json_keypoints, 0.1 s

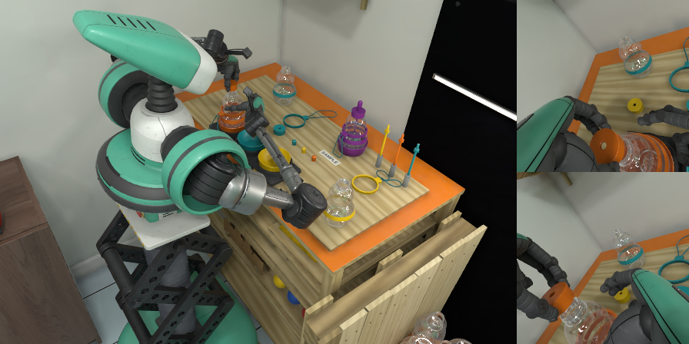R 409 233 1023, -16 93 -34, 98 18 0, 90, tips 15 -7 124, 23 96 125, 6 101 125, -10 40 67, -22 39 60. L 401 277 1079, 0 0 -100, -77 -64 0, 36, tips 15 -20 124, 24 -71 125, 6 -72 125, -10 -43 56, -22 -42 50. Base. Camera -295 -858 1848, 44 61 -66, 82 -57 2
{"right": {"points": [428.4, 122.1, 1063.6, 354.3, 223.4, 1022.4, 462.9, 242.8, 1022.6], "thumb": [15.1, -7.0, 124.2], "index": [23.2, 96.1, 125.2], "middle": [5.9, 100.7, 125.3], "ring": [-9.7, 40.3, 66.5], "little": [-21.6, 39.2, 59.7]}, "left": {"points": [400.5, 277.0, 1198.5, 379.0, 258.8, 1078.5, 422.6, 294.7, 1078.6], "thumb": [14.7, -20.4, 124.3], "index": [24.2, -71.4, 125.4], "middle": [6.4, -72.3, 124.9], "ring": [-9.7, -42.9, 55.8], "little": [-22.0, -42.0, 50.5]}, "base": [0.0, 0.0, 0.000]}

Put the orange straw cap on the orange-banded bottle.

{"right": {"points": [424.6, 139.7, 1055.7, 355.8, 241.9, 1014.5, 454.2, 259.4, 1014.7], "thumb": [15.2, -1.8, 124.0], "index": [23.8, 90.6, 125.2], "middle": [5.9, 95.6, 125.3], "ring": [-9.6, 40.3, 67.1], "little": [-21.4, 39.2, 59.5]}, "left": {"points": [400.4, 277.1, 1198.5, 384.7, 263.5, 1078.5, 416.9, 290.0, 1078.5], "thumb": [18.7, -55.6, 112.2], "index": [22.1, -52.3, 120.3], "middle": [6.0, -56.2, 118.9], "ring": [-9.8, -43.1, 55.6], "little": [-21.7, -42.0, 50.4]}, "base": [0.0, -0.2, 0.000]}
